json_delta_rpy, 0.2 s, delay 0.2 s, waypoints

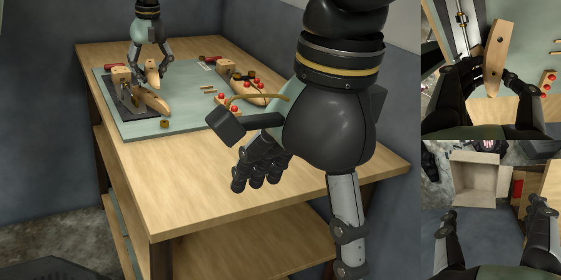R 375 -570 220, 0 0 -100, 0 100 0, 126, tips 0 -75 145, 23 74 147, 0 74 147, -23 74 147. L 433 125 93, 2 0 -100, 99 -14 2, 28, tips 0 24 144, 23 -21 147, 0 -21 146, -23 -19 146. Base. Camera 182 -767 467, 38 76 -53, 91 -41 6

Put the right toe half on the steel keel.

{"right": {"position": {"x": 0.1, "y": -0.1, "z": 0.0}, "rotation": {"roll": 0.0, "pitch": -0.1, "yaw": 0.0}}, "left": {"position": {"x": -51.8, "y": -19.4, "z": 16.3}, "rotation": {"roll": 0.1, "pitch": 0.7, "yaw": -5.5}, "grip": 0.11, "thumb": {"thumb_x": 0.0, "thumb_y": -34.3, "thumb_z": -17.4}, "index": {"index_x": 0.0, "index_y": 19.9, "index_z": -7.9}, "middle": {"middle_x": 0.0, "middle_y": 20.0, "middle_z": -6.9}, "ring": {"ring_x": 0.0, "ring_y": 18.0, "ring_z": -6.8}}, "base": {"forward": 0.3, "left": -0.3, "turn_left": 0.0}}
